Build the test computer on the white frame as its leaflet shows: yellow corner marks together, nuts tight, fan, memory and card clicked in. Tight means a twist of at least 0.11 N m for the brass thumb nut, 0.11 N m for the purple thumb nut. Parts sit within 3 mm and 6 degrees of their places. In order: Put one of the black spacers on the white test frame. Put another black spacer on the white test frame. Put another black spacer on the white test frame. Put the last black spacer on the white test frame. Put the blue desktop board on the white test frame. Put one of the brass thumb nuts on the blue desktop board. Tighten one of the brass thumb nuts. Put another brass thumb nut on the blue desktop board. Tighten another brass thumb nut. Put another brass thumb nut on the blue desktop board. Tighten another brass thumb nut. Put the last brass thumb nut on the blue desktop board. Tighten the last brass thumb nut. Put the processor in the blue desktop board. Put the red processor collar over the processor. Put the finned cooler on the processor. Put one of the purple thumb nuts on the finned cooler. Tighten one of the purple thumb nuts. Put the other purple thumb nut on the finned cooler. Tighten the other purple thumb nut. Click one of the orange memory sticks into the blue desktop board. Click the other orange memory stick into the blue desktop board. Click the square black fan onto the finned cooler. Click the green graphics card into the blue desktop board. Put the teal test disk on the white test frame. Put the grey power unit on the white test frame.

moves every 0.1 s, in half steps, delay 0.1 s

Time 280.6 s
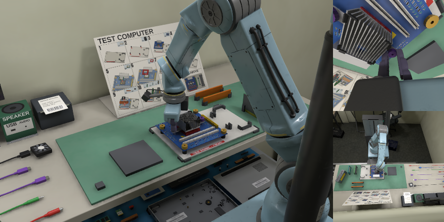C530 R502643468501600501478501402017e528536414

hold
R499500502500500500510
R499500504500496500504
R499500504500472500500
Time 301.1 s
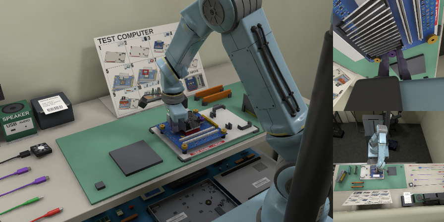C530 R501644468500600501529501404016e530536416

hold
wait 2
R499500502
hold
R499500502
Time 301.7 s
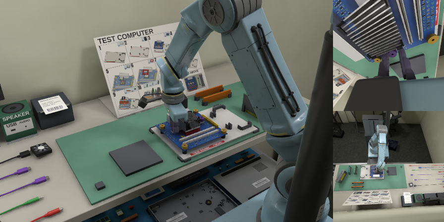C530 R501644469500600501529501404021e529536416

hold
hold
R500486500
R500472500
R500458500
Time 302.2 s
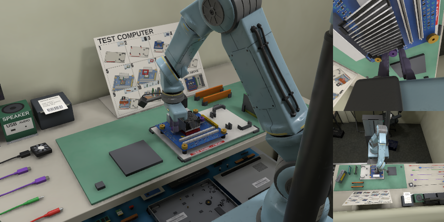C530 R501642469500600501529501404021e531535415

R503452505500494500494
R518464525500464500500
R535482546500432500500
R543494559500418500500
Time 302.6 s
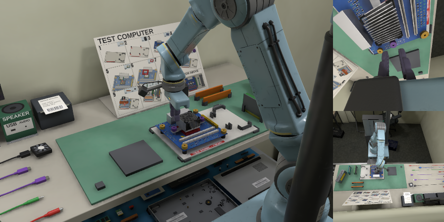C530 R502634471500600501540501408021e535533414

R545500557500416500500
R545506559500416500500
R545508559500416500500
R543508557500416500500
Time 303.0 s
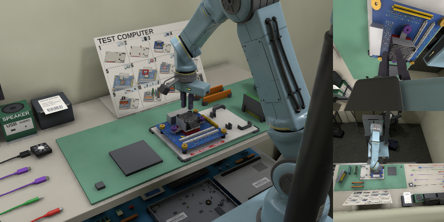C530 R513634485500600500590500457015e542534426

R545508559502414501500
R545508559502414501500
R546508560501412498500
R546508560501412498500
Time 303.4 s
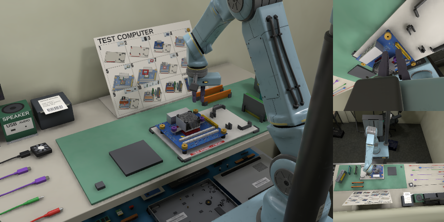C530 R523636498500600500598500521015e548537437

R546508562502410501500
R548508562499410502500
R549508564500408500500
R548510562502408501500
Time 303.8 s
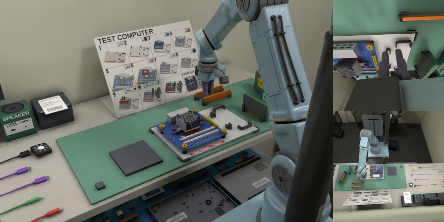C530 R534638512500600500562500579015e556542448

R548508562502408501500
R549510564500406500500
R548512562500408500500
R546516560500412500500
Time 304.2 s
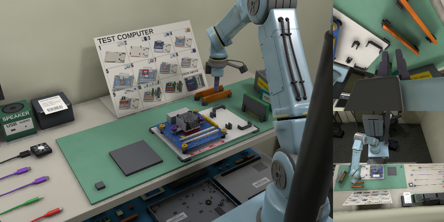C530 R543639524500600500504500600015e563546456

R542520554500418500500
R528520536500444500500
R511516513502478501500
R500510500502496501500
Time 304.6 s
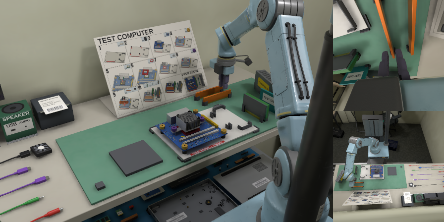C530 R552644536500600500449500586015e572554465

hold
hold
hold
R502508501
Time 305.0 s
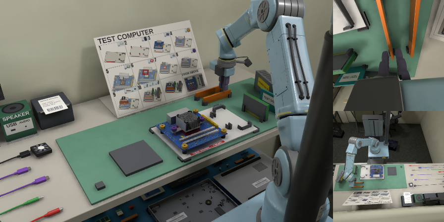C530 R552645536500600501447499585015e572554466

R502516499
R502520499498502499500
R500518500
R498514501
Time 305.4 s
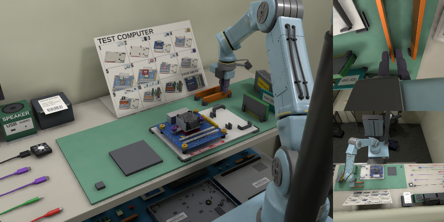C530 R552649536500600500448500585015e572556467

R499508502
R499502502
hold
hold
R500500500500500500485
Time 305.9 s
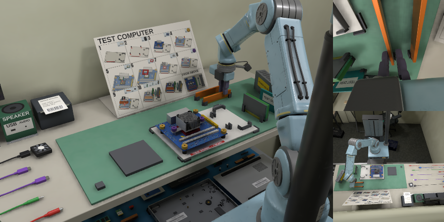C530 R552650536500600500448500585015e572557468

hold
hold
hold
hold
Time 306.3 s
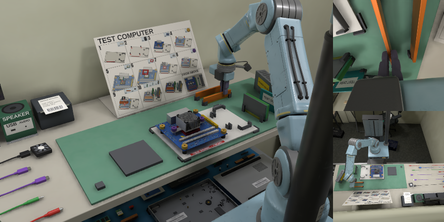C530 R552650536500600500448500585006e572557468

hold
hold
hold
hold
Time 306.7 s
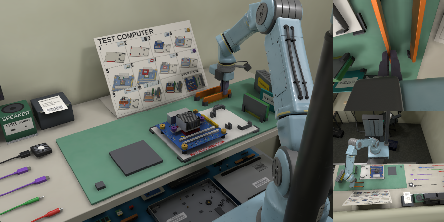C530 R552650536500600500448500585005e572557468

hold
hold
R500480500
R499456496
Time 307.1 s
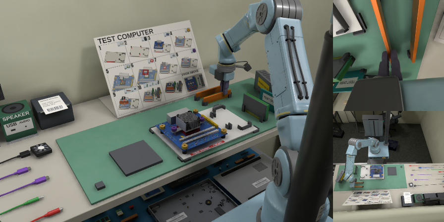C530 R552648536500600500448500585005e572556467

R491438473
R481430447
R472424426
R467426413
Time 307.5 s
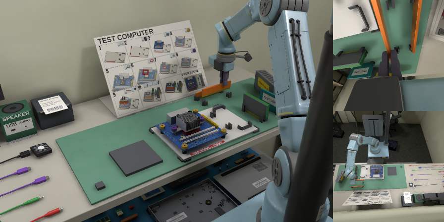C530 R548633526500600500448500585005e571545455

R463434406
R462440401
R462444399
R461448395
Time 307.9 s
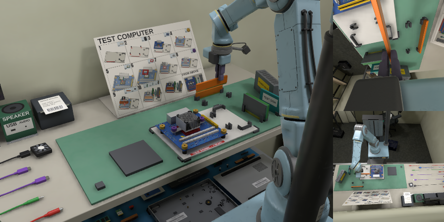C530 R541621507500600500448500585005e569535441

R462466393
R460490392
R461524397
R465556410
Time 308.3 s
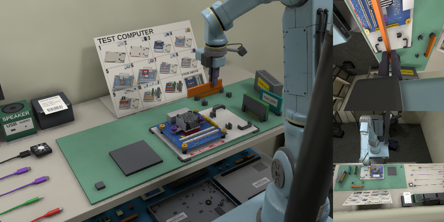C530 R533615484500600500448500585005e568527420

R471572428
R479570445
R489562470
R496552491
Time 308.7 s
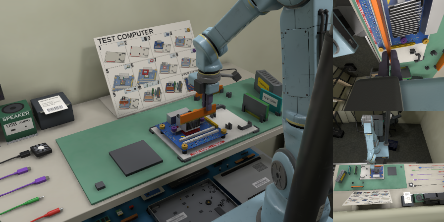C530 R527632469500600500448500585005e565527419

R500544500
R502534501
R500518500
hold
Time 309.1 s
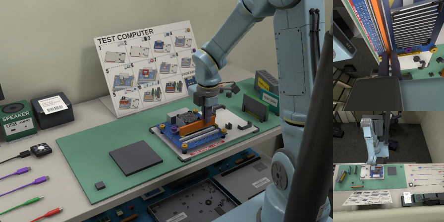C530 R527639469500600500448500585005e563529424

R500500500
hold
hold
R499504502
R499508502
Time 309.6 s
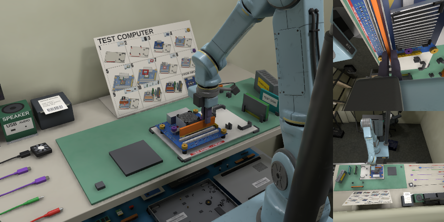C530 R527640469500600500448500585005e563529425

R499510502
R502508501
R500508500
R500508500
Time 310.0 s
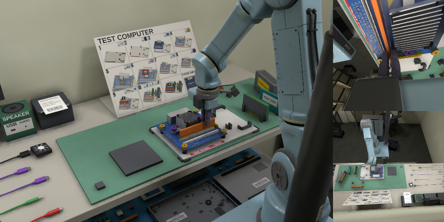C530 R527642469500600500448500585005e562530426

hold
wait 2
R500504500
R500508500
R500512500
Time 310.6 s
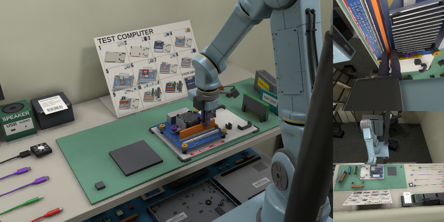C530 R527642469500600500448500585005e562530427

R500516500
hold
hold
hold
R500506500
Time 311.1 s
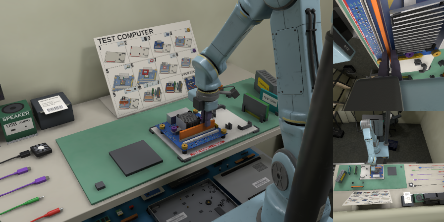C530 R527642469500600500448500585005e562530427

R500500500
R500498500
hold
R500496500
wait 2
R500498500500500500510
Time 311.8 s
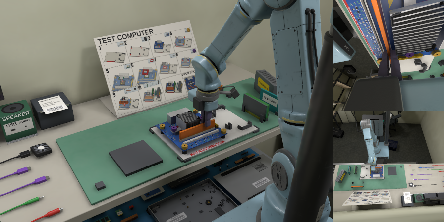C530 R527642469500600500448500585005e562530427

R500498500500500500507
hold
R500500500
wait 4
R500492500
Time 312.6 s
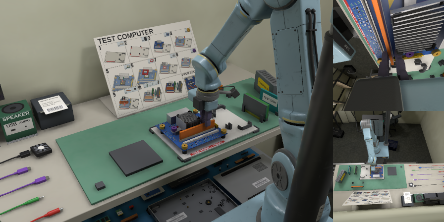C530 R527642469500600500448500585013e562530426

R500480500
R500468500
R500462506500506500500
R502468532500538500500
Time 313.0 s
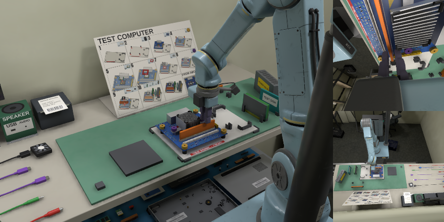C530 R527638469500600500448500585013e563528423

R505484559500574500500
R508496574500590500500
R507504576500592500500
R507508578500594500500
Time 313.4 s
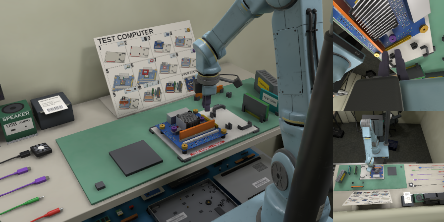C530 R528634480500600500492500600013e562530426

R505508576500592500500
R508508574502592501500
R507510576500594500500
R507510576500592500500
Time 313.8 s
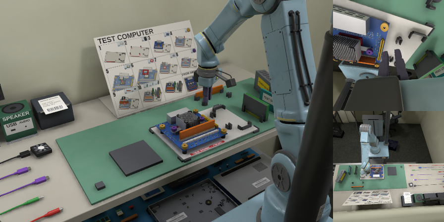C530 R530636499500600500566500575013e556536440

R507508578500592500500
R507508576500592500500
R507510576500592500500
R507510576502592499500
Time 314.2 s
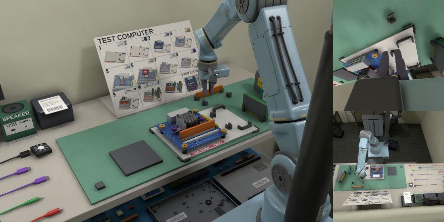C530 R532638516500600500599500513013e550544450

R507510576501592498500
R505510576500592500500
R507514576502594501500
R506518566502584501500
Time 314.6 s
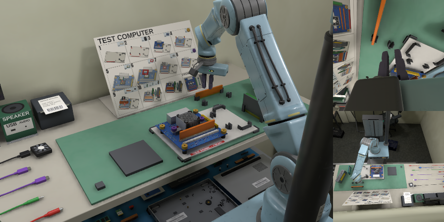C530 R533640531501600500588500452013e545553458

R506520555500572500500
R504518532500542500500
R501514511
R500508500
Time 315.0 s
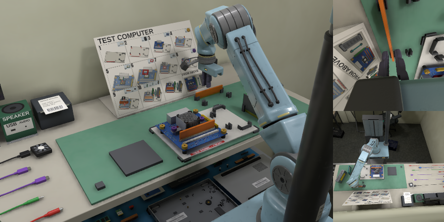C530 R534644543501600500553500415013e540563466

hold
hold
hold
R501508498
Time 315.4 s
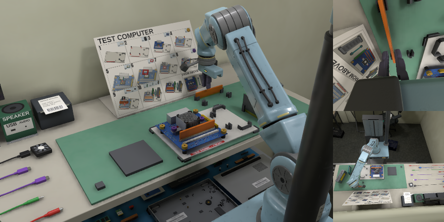C530 R534645543501600501553500415013e540563466

R501516498
R500520500
R500518500
R502512499
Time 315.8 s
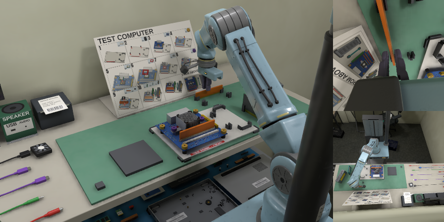C530 R534648542501600501553500415013e540565467

R503506497
hold
R500500500
R500500500500502500487
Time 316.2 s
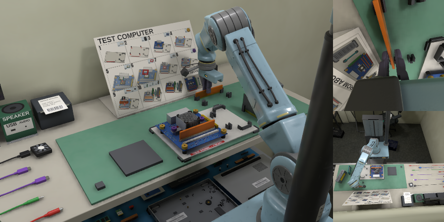C530 R534649542501600501553500415013e540564467

hold
hold
hold
hold
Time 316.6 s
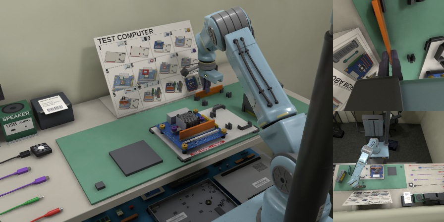C530 R534649542501600501552500415006e540564467

hold
hold
hold
R498480501
R497456495
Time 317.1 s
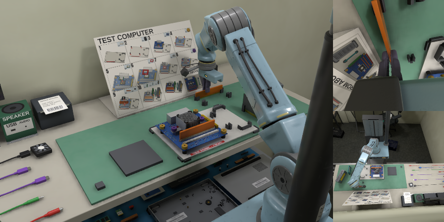C530 R534649542501600501552500415005e540564467

R494440474
R489436446
R485436422
R483440405
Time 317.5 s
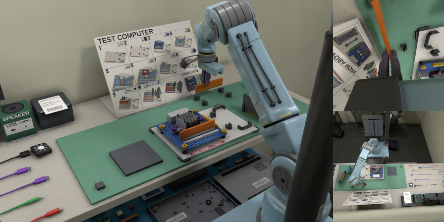C530 R533638536500600501552501415005e540556460

R483452398
R480462394
R479464389
R481466392
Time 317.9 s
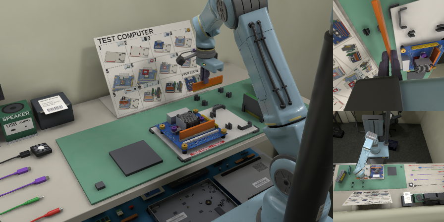C530 R529627514500600501552501415005e541541440

R479468389
R479472389
R479486389
R479504389
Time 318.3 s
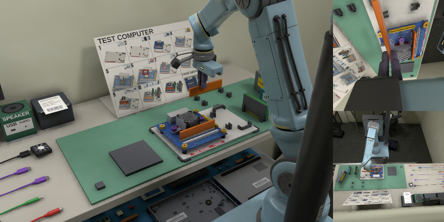C530 R524619487500600501552501415005e550529416

R482532396
R484556409
R486566426
R489562448
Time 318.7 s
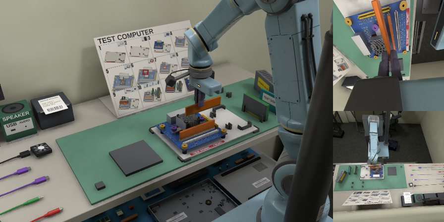C530 R520626467500600501552501415005e554526409

R494554474
R498544491
R501526498
R500508500
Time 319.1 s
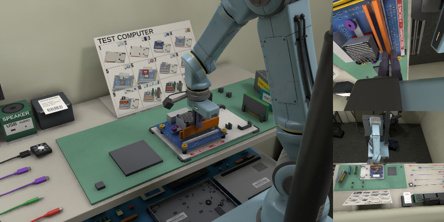C530 R519639460500600501552500415005e548528411

hold
hold
hold
R500504500
R500508500
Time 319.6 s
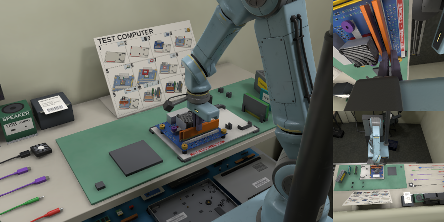C530 R519639460500600501552501415005e548528411

R500510500
R500508500
R500508500
R500508500
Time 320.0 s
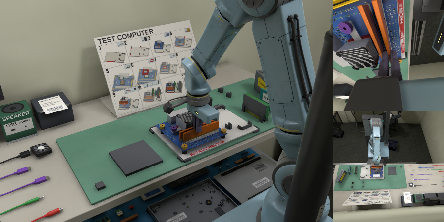C530 R519641460500600501552501415005e547529412

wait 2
R500504500
R500508500
R500512500
R500514500
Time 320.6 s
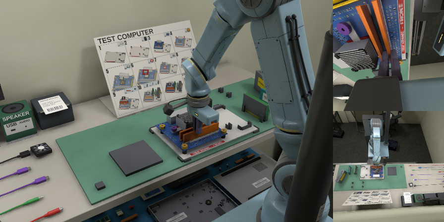C530 R519642460500600501552501415005e546529413

R500516500
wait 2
R500508500
R500502500
R500498500
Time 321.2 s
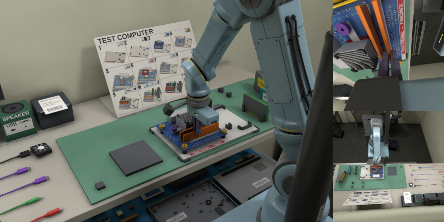C530 R519642460500600501552501415005e546529413

hold
hold
R500498500500500500510
R500500500500500500507
R499500502
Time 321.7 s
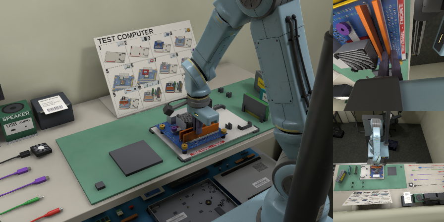C530 R519642460500600501552501415013e546529413

hold
hold
hold
R500488500
R500476500
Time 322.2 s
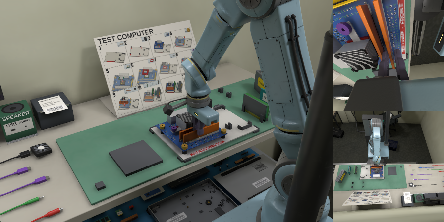C530 R519642460500600501552501415013e546529413

R500472500
R500476500
R500486500
hold
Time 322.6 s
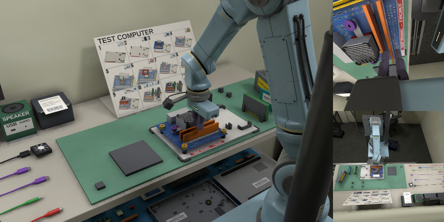C530 R519637460500600501552501415013e550527410

hold
hold
B500501500
B501507500
